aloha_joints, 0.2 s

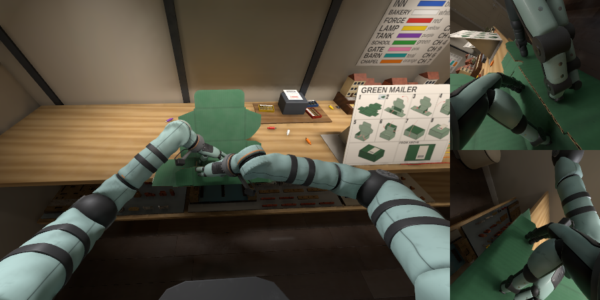R joints 62 40 -61 113 59 -59 -2, 477 18 904, 57 5 -82, -5 100 3, 81, tips 13 -8 103, 18 89 104, 3 88 106. L joints 56 22 -34 77 94 -87 -26, 546 18 863, 15 -2 -99, 0 100 -2, 81, tips 14 10 102, 18 -89 104, 5 -90 105. Torso joints 237. Base. Head -3 39. Camera 145 -4 1363, 69 -4 -73, -5 -100 1
[0.980, 0.392, -0.593, 1.346, 1.641, -1.517, -0.449, 1.00, 0.014, 0.010, 0.102, 0.018, -0.089, 0.104, 0.005, -0.090, 0.105, 1.077, 0.705, -1.070, 1.980, 1.034, -1.023, -0.027, 1.00, 0.013, -0.008, 0.103, 0.018, 0.089, 0.104, 0.003, 0.088, 0.106, 0.237, 0.000, 0.000, 0.000, -0.052, 0.679]

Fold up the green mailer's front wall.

[0.972, 0.385, -0.598, 1.330, 1.633, -1.511, -0.463, 0.90, 0.017, 0.006, 0.103, 0.018, -0.090, 0.104, 0.006, -0.088, 0.105, 1.079, 0.717, -1.077, 2.046, 1.038, -1.077, 0.017, 1.00, 0.013, -0.009, 0.104, 0.018, 0.089, 0.105, 0.003, 0.086, 0.107, 0.236, 0.000, 0.000, 0.000, -0.051, 0.679]
